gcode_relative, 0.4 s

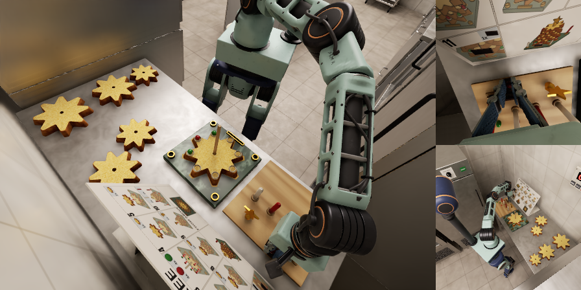R 635 317 36, 0 0 -100, -26 -97 0, 15. Base. Camera 781 153 608, -55 -14 -82, -40 91 11

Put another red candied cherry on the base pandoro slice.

G91 G1 X-2.0 Y-11.8 Z38.0 A0.0 B0.0 C1.5 S14.8
